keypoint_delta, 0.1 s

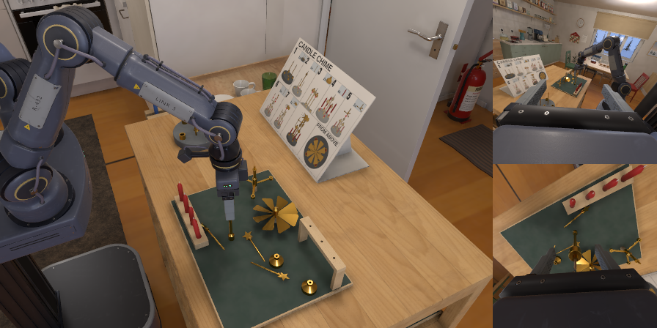R -50 673 627, 1 100 0, -8 0 100, 77. L -520 367 1196, 71 9 -70, -68 -12 -72, 110. Base. Camera 827, -1 66 75, 100 1 0

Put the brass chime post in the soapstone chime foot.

R500500501500499503501500495 L501500499500500500501500500 B500500500
